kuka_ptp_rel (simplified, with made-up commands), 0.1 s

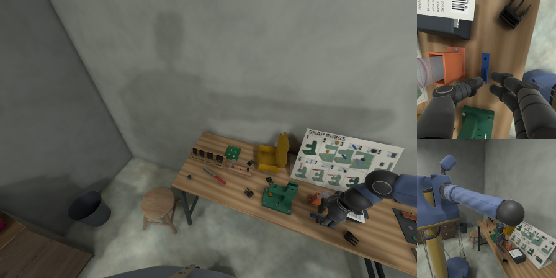R joints 85 73 -120 121 -54 -26 -42, 535 -473 63, 15 -2 -99, -98 13 -15, 13, tips 0 -18 176, 15 17 178, -15 17 178. Torso joints 862. Base. Camera 135 7 881, 70 15 -70, 20 -98 -1

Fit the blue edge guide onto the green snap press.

PTP_REL {A1 -0.44, A2 -0.26, A3 -0.02, A4 -0.41, A5 0.50, A6 -0.09, A7 -0.24}
GRIP(12.4)
